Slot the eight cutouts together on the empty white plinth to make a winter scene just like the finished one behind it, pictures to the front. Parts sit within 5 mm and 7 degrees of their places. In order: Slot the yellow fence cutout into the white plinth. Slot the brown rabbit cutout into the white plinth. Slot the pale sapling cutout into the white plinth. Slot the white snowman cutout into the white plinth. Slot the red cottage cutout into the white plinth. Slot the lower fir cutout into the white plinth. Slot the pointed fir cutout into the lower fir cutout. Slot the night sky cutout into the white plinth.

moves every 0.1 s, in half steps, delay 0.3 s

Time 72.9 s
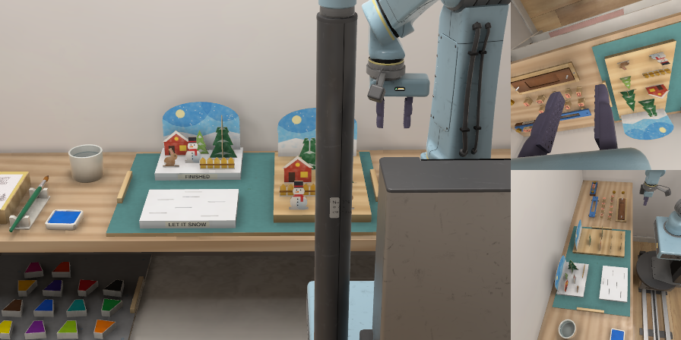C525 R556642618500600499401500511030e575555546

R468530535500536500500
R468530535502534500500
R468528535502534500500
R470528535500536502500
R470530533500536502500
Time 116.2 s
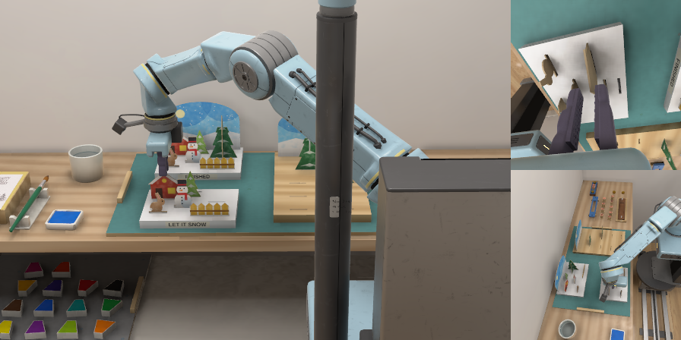C525 R450677660501600500502500600015e504603603

R596490542
R598492545
R596494542
R598494543
R598494543
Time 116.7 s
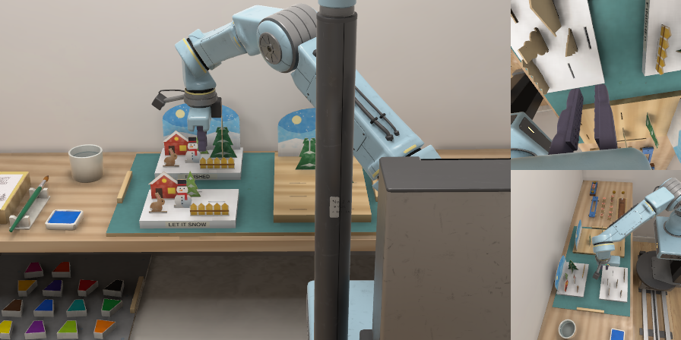C525 R474671670500600500502500600015e517593607

R598492543
R598494543
R598494543
R598494545498498498500
R598494545
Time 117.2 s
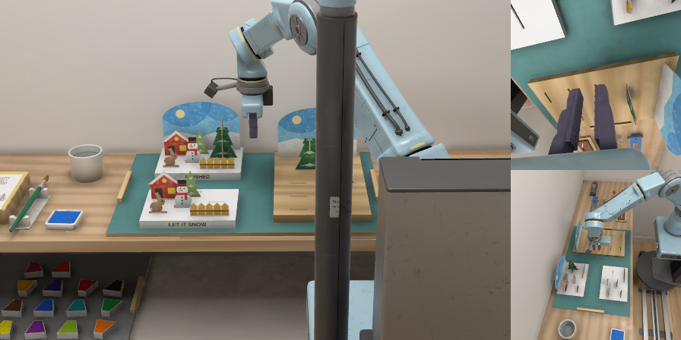C525 R501669682500600499502501600015e530588613

R584506538500500500500
R563526527
R537538516
R516534507
R502520500
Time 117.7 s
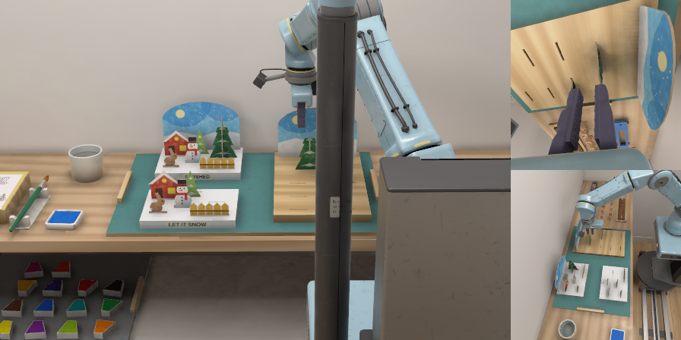C525 R524671693500600499501501600015e541589620

R498508500
hold
R500500500
hold
R500506498
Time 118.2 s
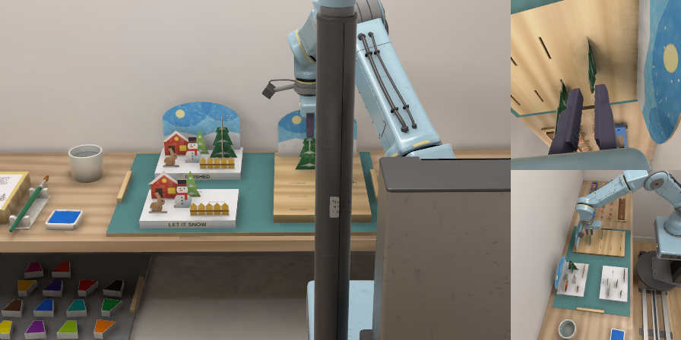C525 R526676694501600499501501600015e541591622

R500516494
R500528494
R500538496
R500538498
R500530496
R500516498
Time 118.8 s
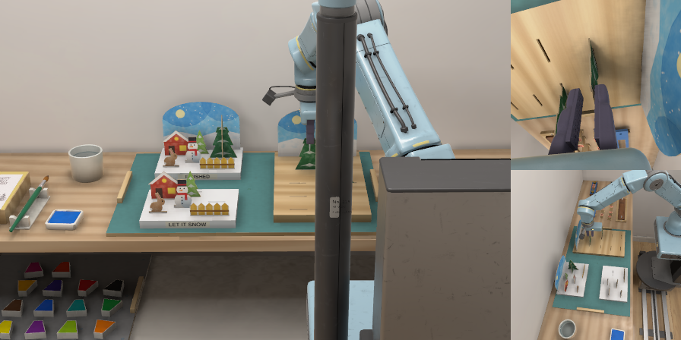C525 R527682693501600499501501600015e541592623

R500506498
hold
hold
hold
R500500500500500500485
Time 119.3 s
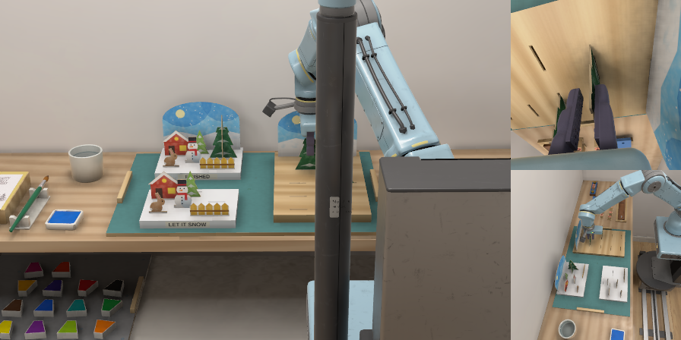C525 R527686692501600499501501600015e540594623

hold
hold
hold
R500494500
R500484500
R500472500
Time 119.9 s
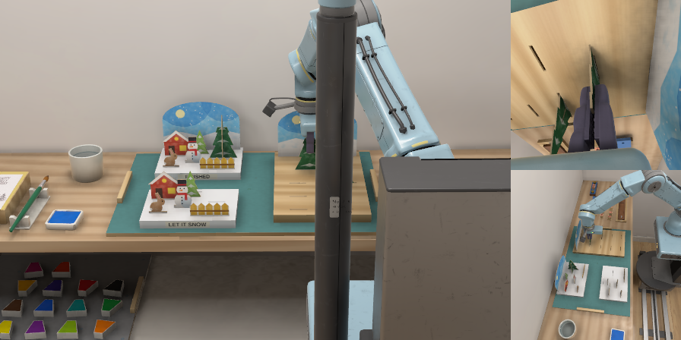C525 R527686692501600499501501600002e540594623

R498460498
R485456487
R457456470
R432468453
R419484440
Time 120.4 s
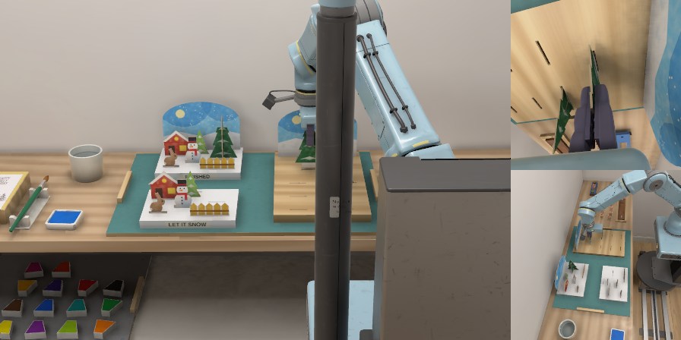C525 R526680692501600499501501600001e541591622

R413498436
R411500436
R409500434e466490462
R411498434
R413498436
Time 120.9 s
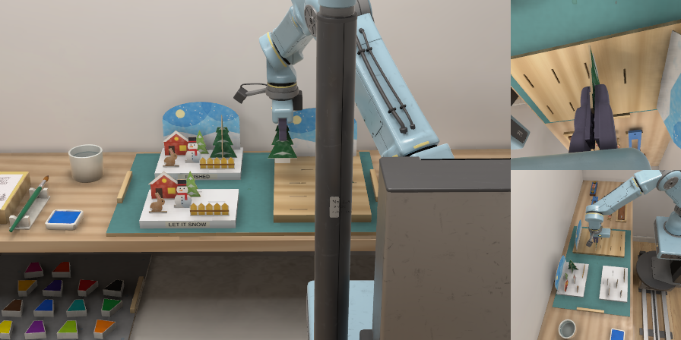C525 R506673677501600499501501600001e530585609

R411500436
R423510442
R442530457
R463540474
R484534489
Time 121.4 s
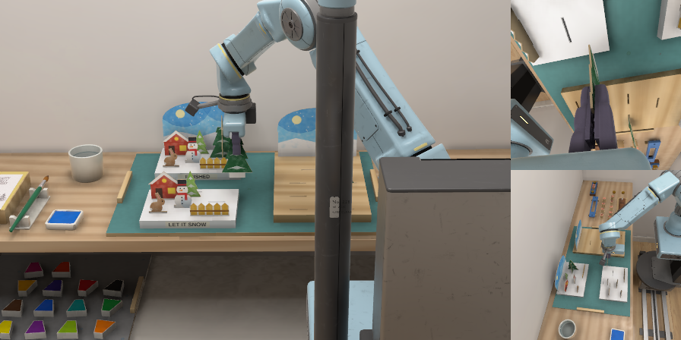C525 R482673659501600499501501600001e520584599

R498522498
hold
hold
hold
hold
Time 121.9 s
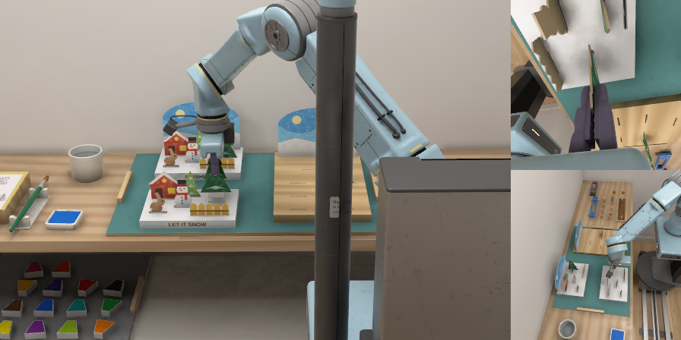C525 R476681655501600499501501600001e516587599

R500504498
R500508496
R500510498
R500512500
R500514500
R500512500
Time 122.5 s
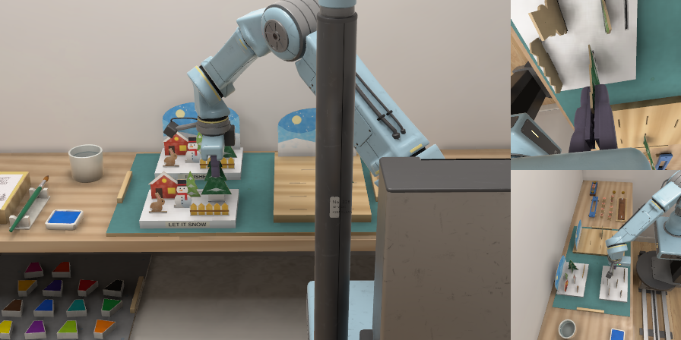C525 R476682654501600499501501600001e516587599

R500512500
R500510500
R500506500
hold
hold
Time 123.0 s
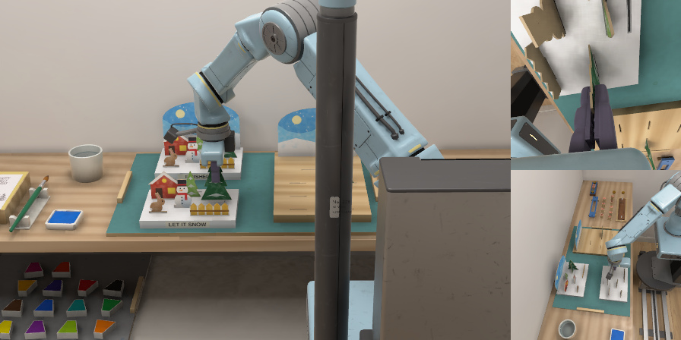C525 R476686654501600499502501600001e515589600

R500502500500500500510
R500502500502500500509
hold
hold
R500492502
R500484506498500500500
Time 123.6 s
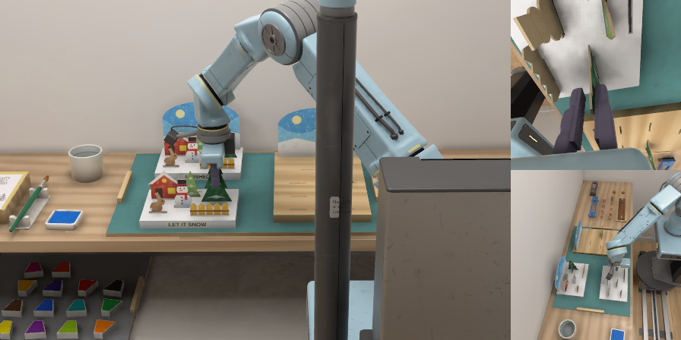C525 R476686654501600500502500600015e515589600

R502466506
R502442504
R518432507
R547438516
R575456523
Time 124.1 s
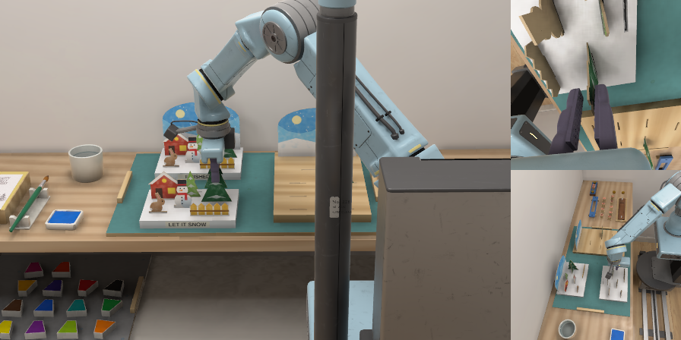C525 R476681655501600499502501600015e517586599

R591474526
R597488528
R601490531
R599490531
R601490531
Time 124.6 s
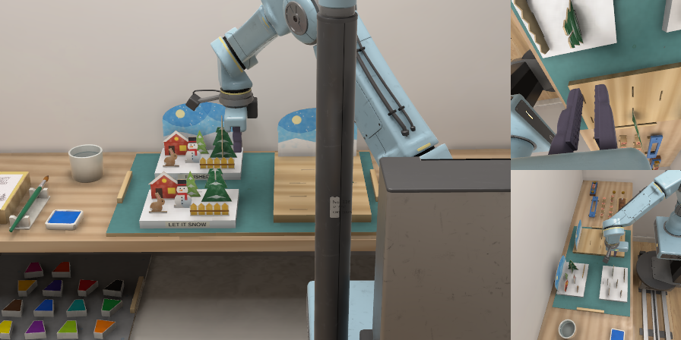C525 R490668660501600499501501600015e526579598

R599490531
R601488531
R599490529
R599490529
R587502526
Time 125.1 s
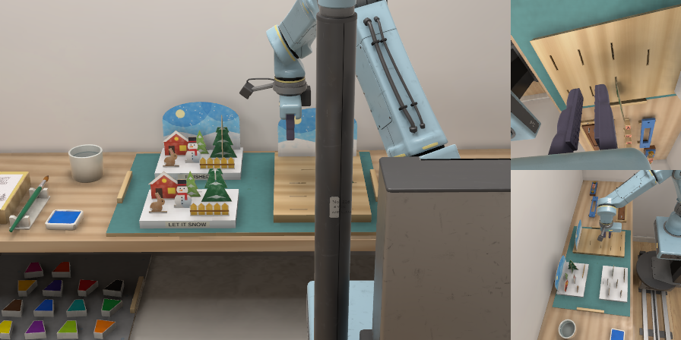C525 R518665668501600499501501600015e540575601

R563526519
R538538512
R514532507
R502520500
hold
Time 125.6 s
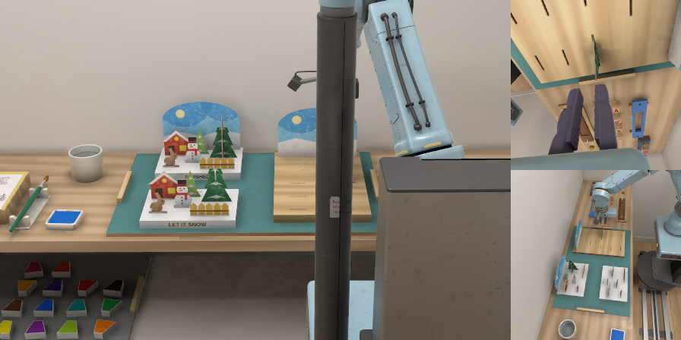C525 R541666675501600499501501600015e549574606

hold
hold
hold
R498510498
R498520494
